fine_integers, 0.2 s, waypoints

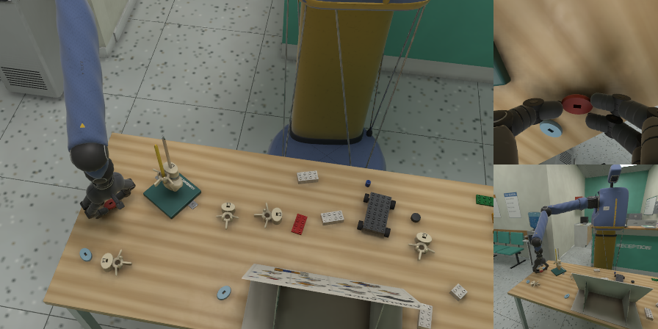R 592 -731 18, -17 -14 -98, 64 -76 0, 33, tips 0 -29 158, 15 29 160, -15 25 159. Base. Camera 1377 -249 1415, -56 -5 -83, -6 100 -1
59245,-73146,1808,28698,10484,-3161,3316,0,-2880,15840,1517,2895,15996,-1517,2476,15949,0,0,0

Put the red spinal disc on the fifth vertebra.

59244,-72341,5791,28206,11835,-3002,1811,0,-2629,15756,1517,2498,15891,-1517,2325,15890,-1,-1,2
